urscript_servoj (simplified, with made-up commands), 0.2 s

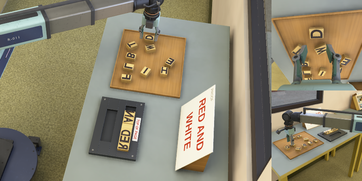R joints -33 89 160 152 0 -89 -55, 695 421 66, 0 0 -100, 100 -4 0, 54. Torso joints 640. Camera 770 -988 1439, -5 62 -78, 99 15 6
servoj([-0.5775, 1.5489, 0.160, 0.152, 0.0002, -1.5531, -0.9562])
rq_move(112)
set_torso([0.640])

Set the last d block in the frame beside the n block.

servoj([-0.6097, 1.5418, 0.170, 0.161, 0.0005, -1.5460, -0.9154])
